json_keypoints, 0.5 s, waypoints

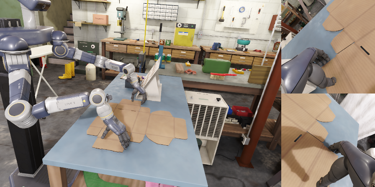R 586 -316 24, -17 1 -98, 98 -7 -17, 96, tips 15 -12 123, 21 106 124, 4 107 125, -12 107 122, -28 103 103. L 647 158 21, -17 1 -99, -98 7 17, 52, tips 15 -14 125, 22 -82 126, 4 -80 125, -13 -80 122, -27 -82 109. Base. Camera 731 -1023 575, -5 92 -38, 99 9 7
{"right": {"points": [606.4, -317.0, 142.3, 528.6, -311.9, 34.1, 642.6, -320.1, 14.0], "thumb": [14.9, -12.4, 122.8], "index": [21.0, 105.9, 124.0], "middle": [3.6, 107.0, 124.6], "ring": [-12.4, 107.0, 121.8], "little": [-27.7, 103.0, 103.0]}, "left": {"points": [666.9, 156.9, 139.0, 611.4, 160.9, 26.8, 682.4, 155.5, 14.7], "thumb": [15.1, -13.9, 124.6], "index": [21.8, -82.5, 125.8], "middle": [4.1, -79.7, 125.5], "ring": [-12.6, -80.3, 121.6], "little": [-27.3, -81.8, 109.3]}, "base": [0.0, 0.0, 0.000]}

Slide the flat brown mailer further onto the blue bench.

{"right": {"points": [600.3, -312.0, 139.8, 520.3, -307.9, 33.3, 634.0, -313.5, 10.9], "thumb": [14.9, -12.3, 122.8], "index": [21.1, 105.5, 124.2], "middle": [4.6, 103.1, 126.6], "ring": [-12.3, 106.2, 121.7], "little": [-27.9, 103.5, 102.8]}, "left": {"points": [647.4, 164.7, 132.4, 590.5, 167.9, 21.4, 657.9, 164.7, 8.1], "thumb": [15.2, -13.9, 124.6], "index": [20.6, -75.6, 125.7], "middle": [4.1, -80.0, 125.2], "ring": [-12.6, -80.1, 121.5], "little": [-27.5, -81.6, 109.3]}, "base": [0.2, -0.2, 0.001]}
